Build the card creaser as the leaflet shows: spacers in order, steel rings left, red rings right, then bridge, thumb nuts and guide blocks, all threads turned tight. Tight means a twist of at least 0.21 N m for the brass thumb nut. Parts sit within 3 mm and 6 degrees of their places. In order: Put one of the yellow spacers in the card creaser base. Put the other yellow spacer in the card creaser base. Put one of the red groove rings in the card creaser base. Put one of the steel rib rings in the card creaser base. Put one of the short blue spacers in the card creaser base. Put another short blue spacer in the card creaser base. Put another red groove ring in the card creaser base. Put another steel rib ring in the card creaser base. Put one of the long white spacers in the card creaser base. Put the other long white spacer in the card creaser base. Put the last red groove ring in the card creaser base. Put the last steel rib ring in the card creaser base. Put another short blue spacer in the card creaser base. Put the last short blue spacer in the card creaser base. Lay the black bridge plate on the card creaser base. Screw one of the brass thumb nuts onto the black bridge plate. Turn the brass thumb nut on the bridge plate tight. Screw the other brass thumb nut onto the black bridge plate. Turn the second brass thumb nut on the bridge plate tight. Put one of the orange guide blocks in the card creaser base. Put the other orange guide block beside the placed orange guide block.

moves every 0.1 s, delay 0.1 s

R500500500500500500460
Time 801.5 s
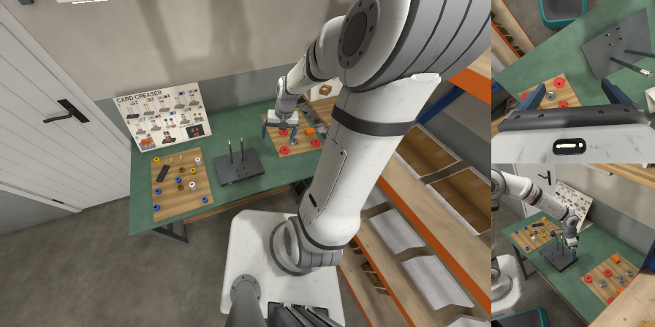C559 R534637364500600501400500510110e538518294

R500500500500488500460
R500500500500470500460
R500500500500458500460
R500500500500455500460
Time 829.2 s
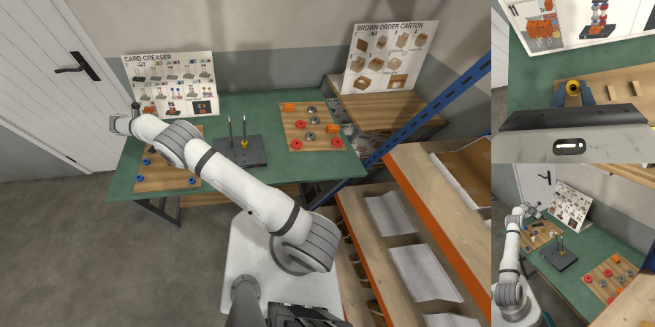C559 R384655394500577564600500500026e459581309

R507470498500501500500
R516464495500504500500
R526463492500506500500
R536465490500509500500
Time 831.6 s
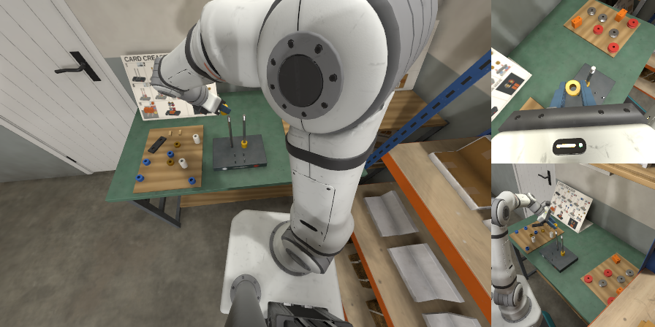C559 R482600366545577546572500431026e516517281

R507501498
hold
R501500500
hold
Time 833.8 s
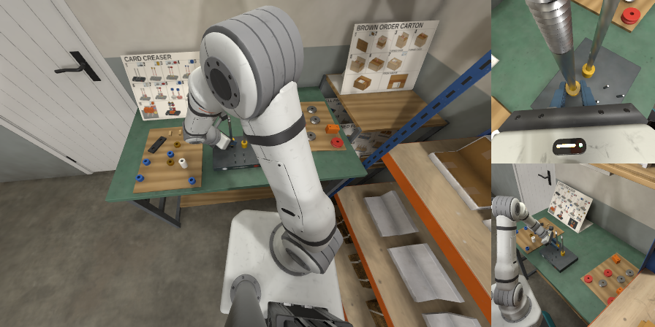C559 R485646365545576546572500430026e499529298

R500510499
hold
hold
R500500500
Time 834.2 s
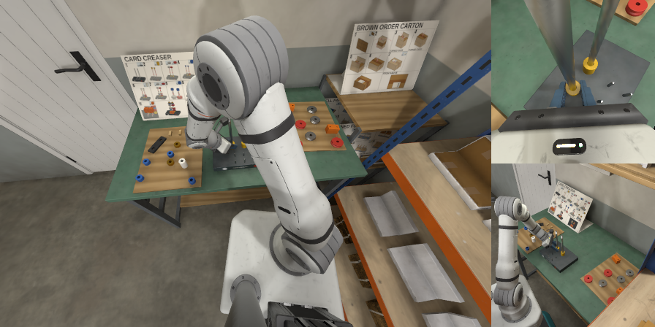C559 R485650364545576546572500430026e498530299

hold
R500500500500500500510
hold
hold
hold
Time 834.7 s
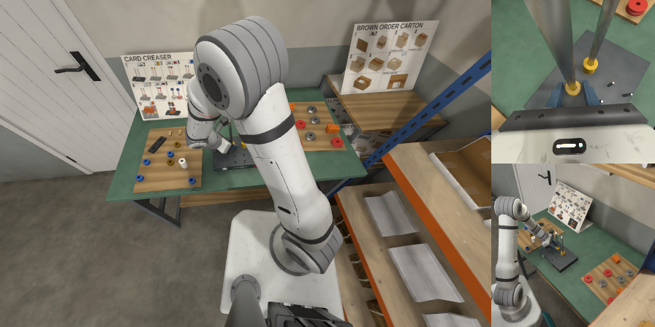C559 R485650364545576546572500430036e498530299

R500499500
R498496498
R495491494
R491484488
R490477482
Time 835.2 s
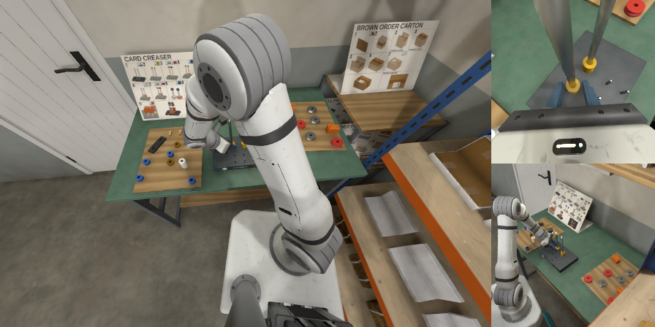C559 R483646362545577546572500430036e498528296

R495475475500499500500
R502477469500498500534
R510483468500498500500
R518489471500498500500
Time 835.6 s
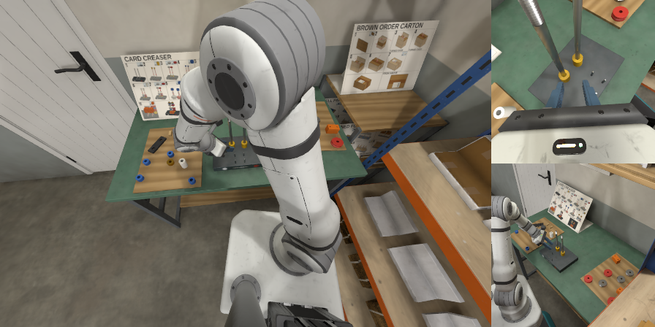C559 R482637351544576547573500432041e503523288

R526495480499497500500
R534499490499497500500
R542504501500497500500
R548507510500496500500
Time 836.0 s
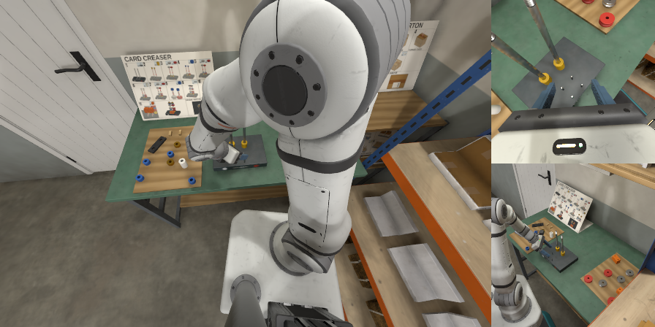C559 R497636345541577550577500436070e515517280

R550508516500496500500
R549508519500496500500
R547510521500496500500
R547510523500496499500
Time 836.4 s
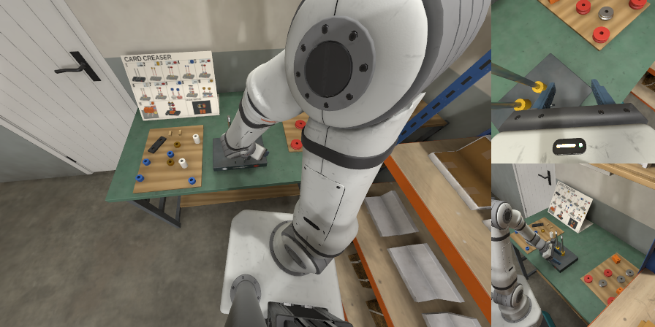C559 R519640352537577552581500441070e524516282

R547510525500495499500
R546511525500495500500
R546511524501496500500
R546511523501496500500
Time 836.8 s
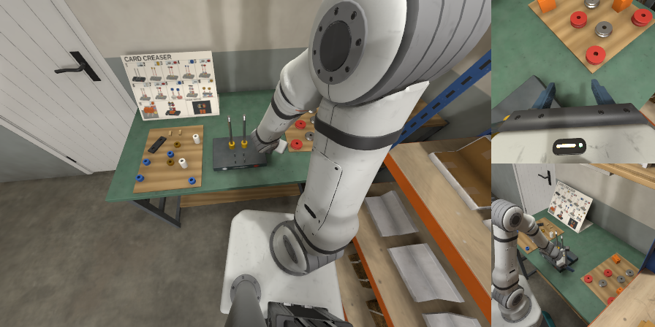C559 R539645363534577554585500447070e531517290

R544512521500497500500
R540511519501498500500
R533510515501498499500
R526509511
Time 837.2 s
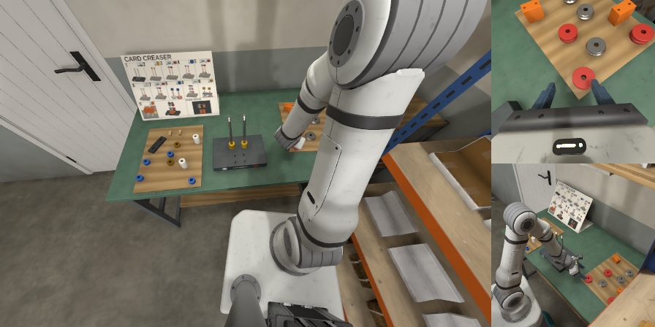C559 R555649370532577555586500450070e537519298

R518507507
R510505503
R505502501
hold
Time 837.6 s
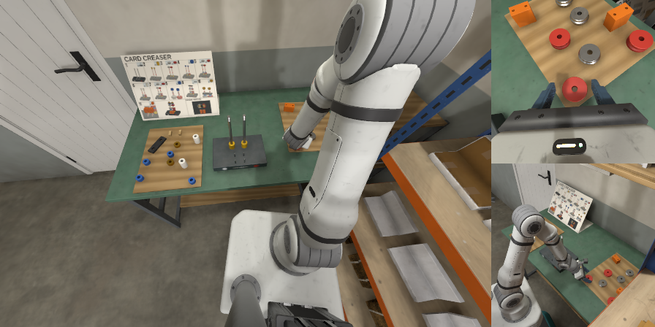C559 R562652372532577556587500450070e541522303

hold
hold
R500503500
R500506500
R500509500
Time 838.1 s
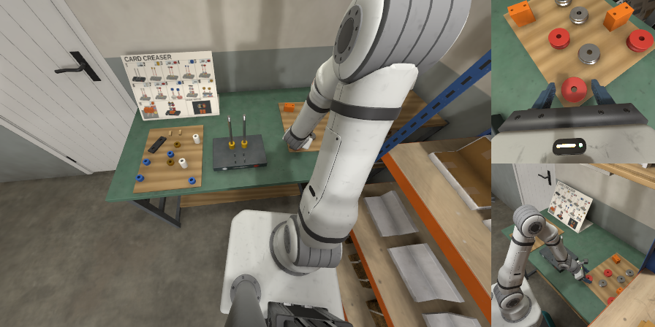C559 R562653372532577556587500450070e541522304

R500509500
R500508500
R500505500500500500460
R501502500500500500460
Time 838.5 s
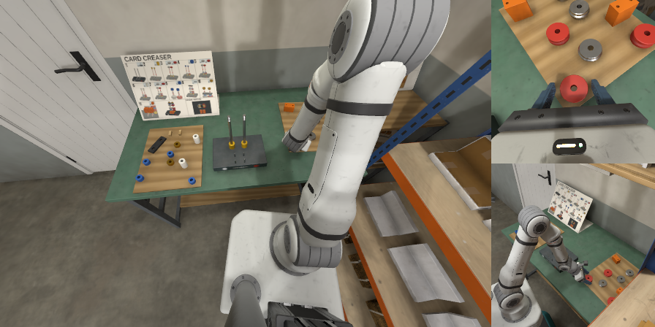C559 R562657372532577556587500450070e542524308

R500501500500500500460
R500501500500500500460
R500500500500500500460
R500500500500500500490
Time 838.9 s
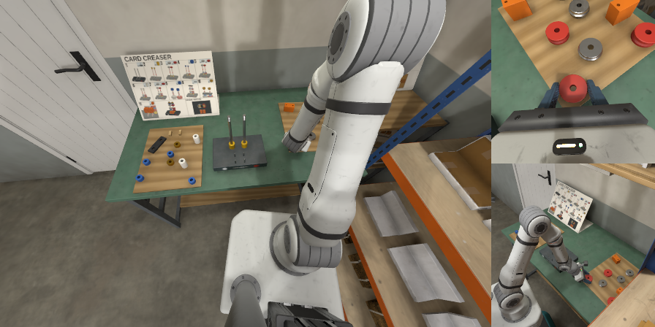C559 R562657372532577556587500450054e542525309

R500500500500500500490
R500500500500500500490
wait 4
R500495500
R499488500
R495478499
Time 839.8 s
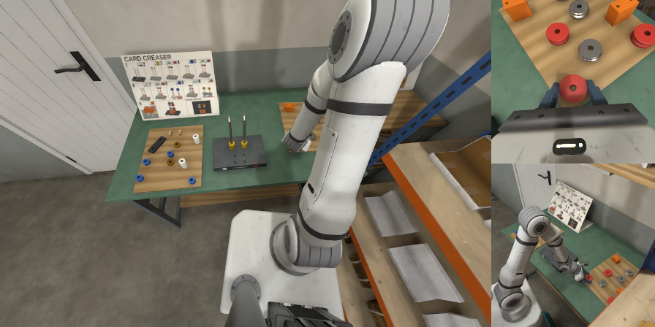C559 R562655372532577556587500450054e541524306

R489470499500499500500
R480462498500496500500
R473458497500492500500
R468457497500490500500
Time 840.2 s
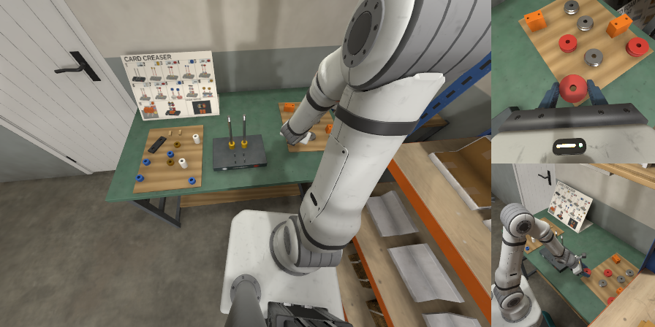C559 R555642372530576557589500454054e539518294

R465458497500490500500
R463459498500489501500
R462460497499489501500
R462460497499489500500
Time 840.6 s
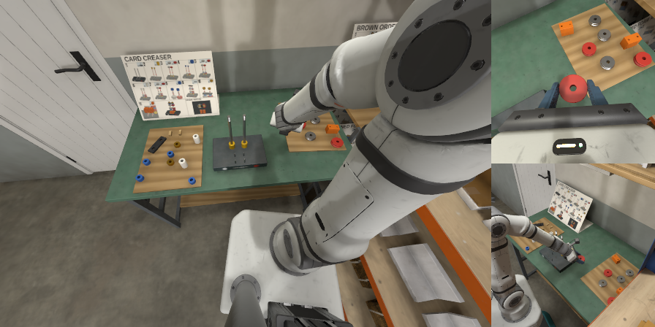C559 R540624370520576561595500468054e538513273

R461462497500489500500
R460464497500489500500
R459466497500489500500
R459473497499490500500
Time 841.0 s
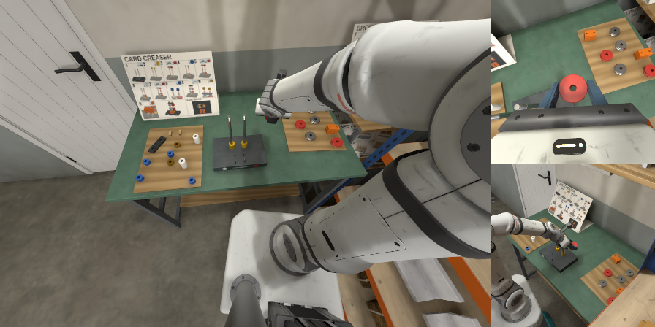C559 R523607369510576564599500484054e540512258

R460482497499491500500
R463492498500494500500
R468499498500496501500
R475504498
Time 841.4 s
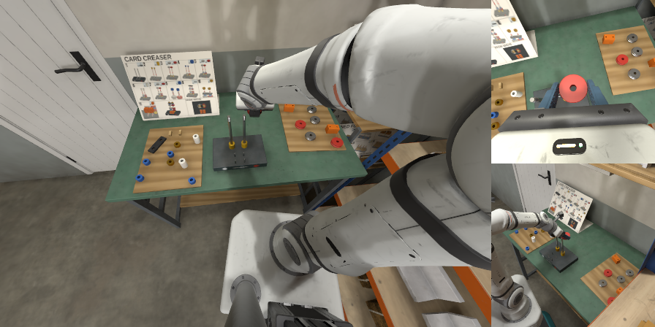C559 R504601367503577564600500496054e541512257

R481505498
R487504499
R493503499
hold
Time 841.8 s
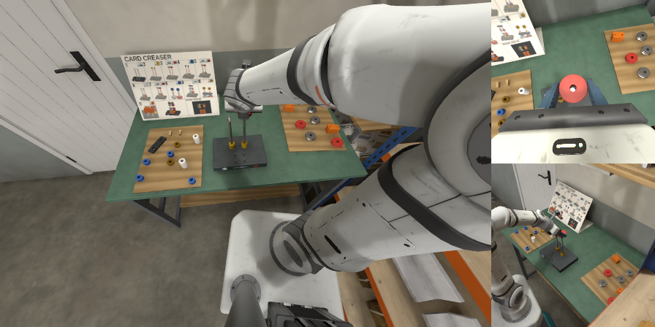C559 R498602366502577564600500496054e539512260

hold
R500500500
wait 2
R500501501
R500502501
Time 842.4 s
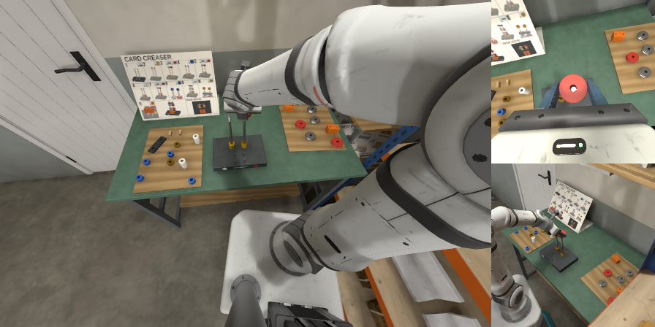C559 R498603366502577564600500497054e539512260

R500504501
R500507500
R500513499
R500519500
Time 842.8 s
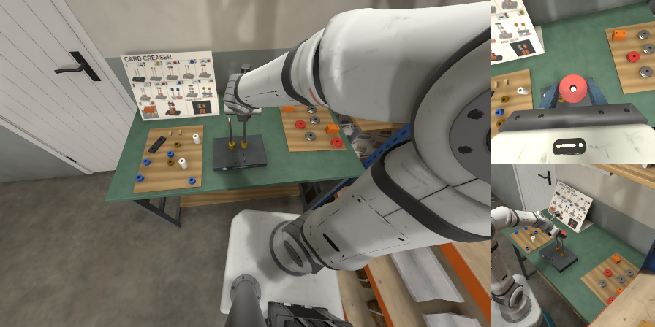C559 R498606367502577564600500496054e538512262

R500529500
R500538500
R500543500
R500544500
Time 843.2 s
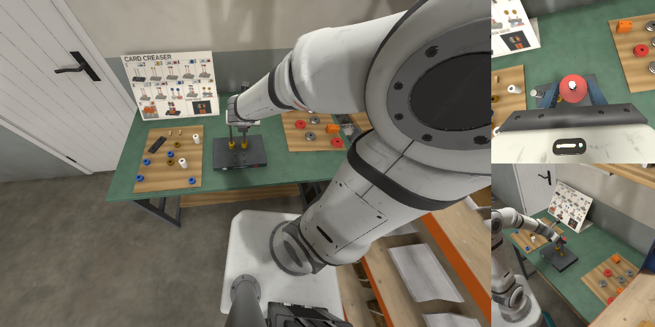C559 R498619367502577564600500496054e534512269

R500543500
R500539500501500500500
R500532500
R500525500
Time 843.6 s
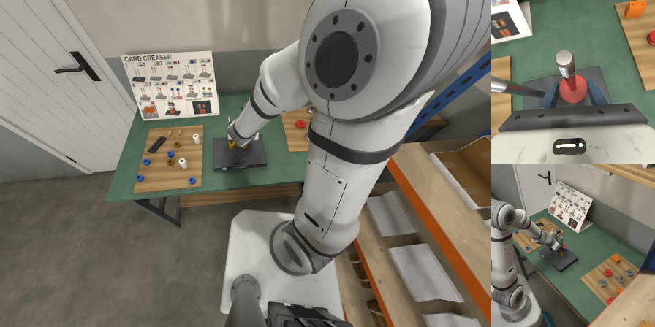C559 R498639367502577564600500496054e523517285

R500516500
R500509500
R500504500
hold
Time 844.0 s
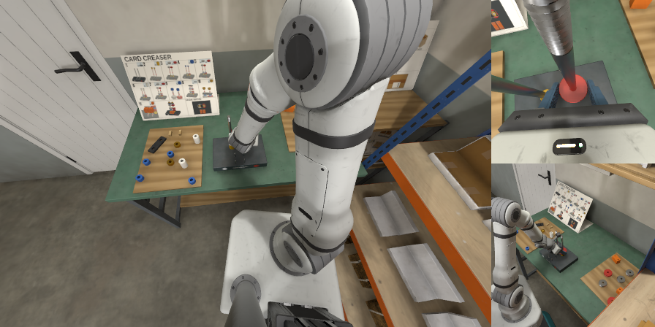C559 R498644367502576564600500496054e521518290

hold
R500500500500500500510
R500500500500500500509
hold
hold
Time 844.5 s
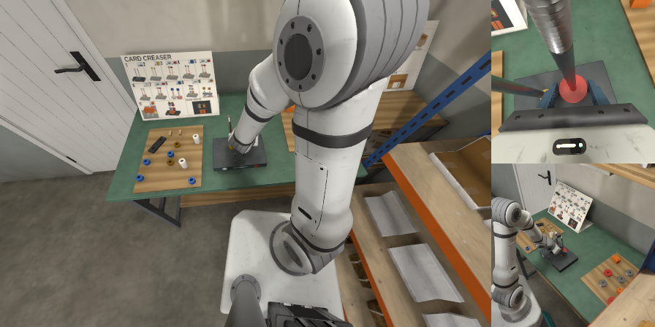C559 R498644367502576564600500496063e521518290

R500499499
R500496497
R500491493
R501482486
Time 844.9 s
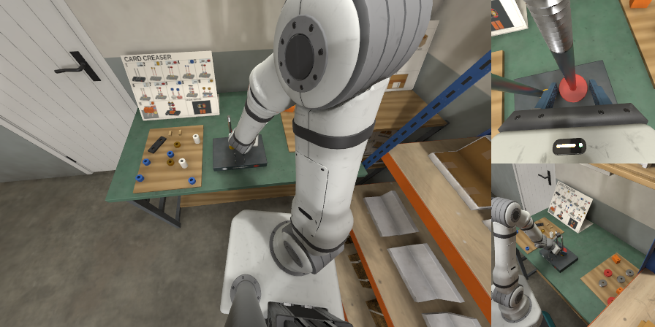C559 R498643366502576564600500496063e521518289

R502473480500501500500
R507465477500503500500
R514462478500505500507
R518466484499506500500
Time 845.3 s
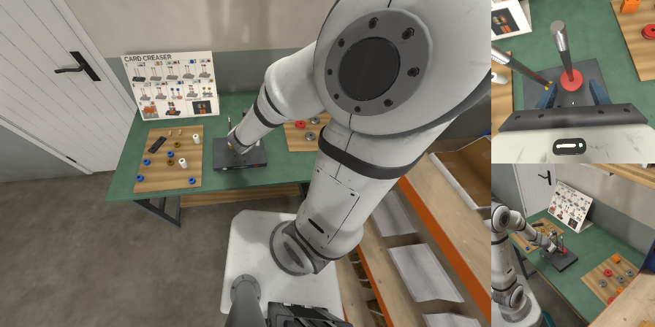C559 R499632358503576565600500494063e529513275

R521474490499507500500
R529486500500508499500
R537495507500509499500
R545505513499510500500
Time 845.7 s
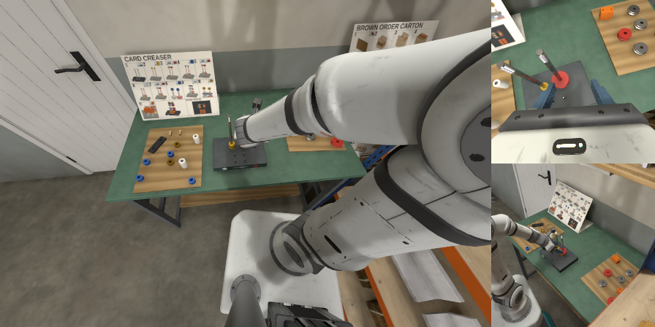C559 R509621354510576564599500485070e539512260

R549512518500511500500
R550516521500512499500
R548519522500512499500
R547521522501512500500
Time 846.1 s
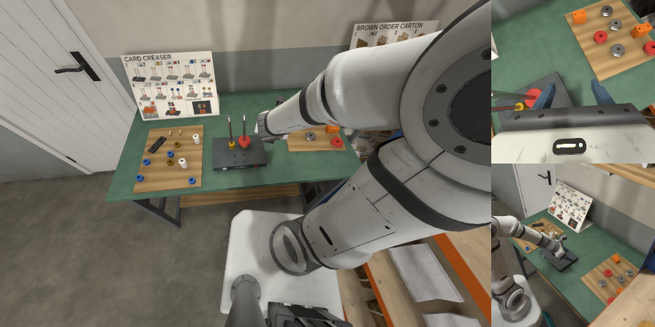C559 R529625361520577561595500469070e537512266

R547523523501512500500
R546523523500512499500
R546523523500512499500
R546523523501512500500
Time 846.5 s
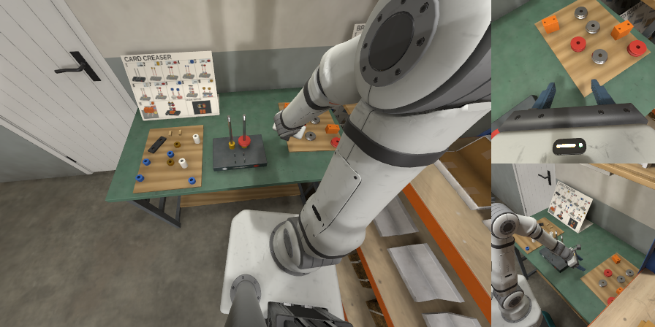C559 R550635370530577556588500453070e537515283

R546524522501511500500
R543523521500509499500
R539521518500507499500
R533517514501505500500
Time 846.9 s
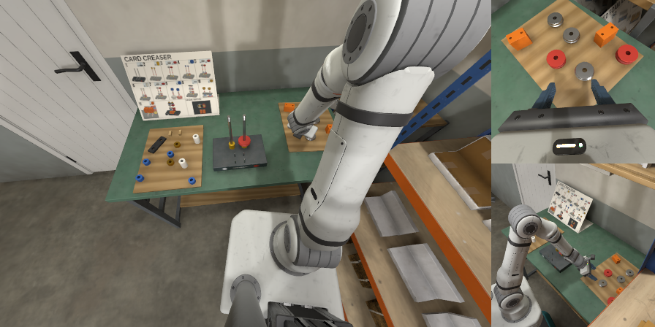C559 R570645380539577551579500439070e543521301

R526514511
R517510507
R509506504
R504502501
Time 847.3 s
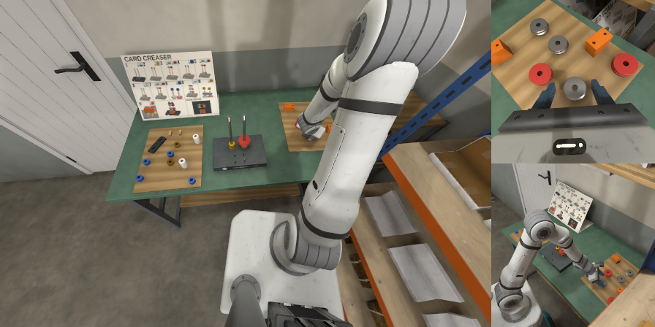C559 R581651385541577549577500436070e549526310

hold
hold
hold
R499503500
